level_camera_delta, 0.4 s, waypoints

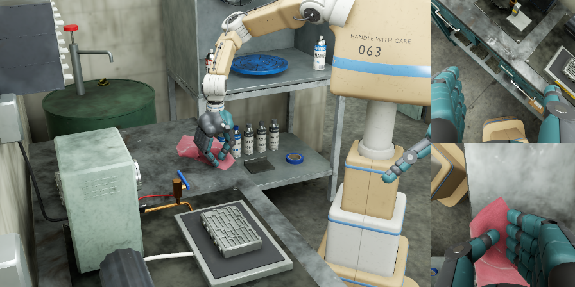R -15 809 1572, -1 100 -1, -94 -1 -35, 12, tips 0 -20 180, 43 17 183, 14 17 183, -14 17 183, -43 17 183. L 480 589 949, -41 82 -40, -87 -21 45, 156, tips 0 97 180, 43 -93 183, 14 -93 183, -14 -93 183, -43 -93 183. Camera 837, -1 44 90, 100 2 0

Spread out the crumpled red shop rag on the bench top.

R550502516501499499504t500497502i500500500m500500500r500500500l500500500 L500500500
